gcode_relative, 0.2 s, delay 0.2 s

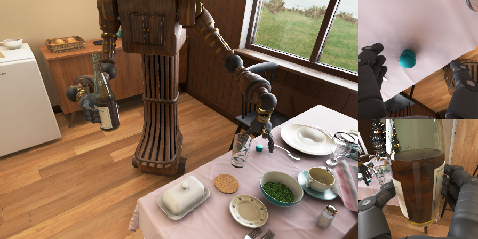R 696 -12 257, 50 87 2, 87 -50 -1, 71, tips 0 -44 144, 23 45 147, 0 44 147, -23 44 146. L 502 619 31, 0 0 -100, 0 -100 0, 120, tips 0 70 145, 23 -68 147, 0 -68 147, -23 -68 147. Camera 1393 387 715, -83 -13 -55, -17 99 2

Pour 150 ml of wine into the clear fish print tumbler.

T1 G91 G1 X0.0 Y0.0 Z0.0 A0.0 B0.0 C0.0 S56.5
T2 G91 G1 X-5.3 Y-38.9 Z24.6 A-3.8 B-2.9 C-3.0 S119.7
